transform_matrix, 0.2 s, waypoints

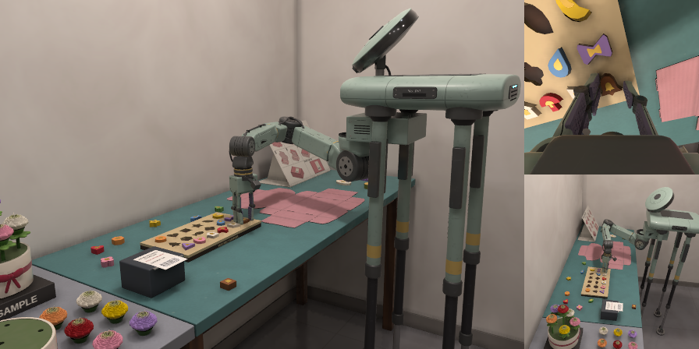R 525 259 841, 0 0 -100, -32 -95 0, 40. Base. Camera -411 1501 1331, 56 -80 -22, -82 -56 -2
matrix: 0.946 -0.325 0.000 0.525 -0.325 -0.946 -0.003 0.259 0.001 0.003 -1.000 0.841; gripper: 0.040
base: 0.000 0.000 0.000

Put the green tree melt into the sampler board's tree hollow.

matrix: 0.947 -0.321 0.002 0.525 -0.321 -0.947 -0.007 0.259 0.004 0.006 -1.000 0.851
base: -0.001 0.000 0.000
